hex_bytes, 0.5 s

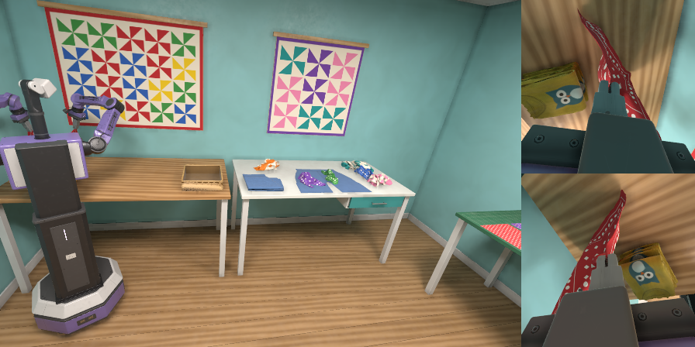R -1311 535 1825, -30 95 3, 95 30 -11, 2. L -1510 535 1667, 4 95 30, 11 -30 95, 2. Base. Camera 881, 4 39 92, 100 -9 0

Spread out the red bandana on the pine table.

80373D591800800800FFF7FA8C3593800800800FFF800800800
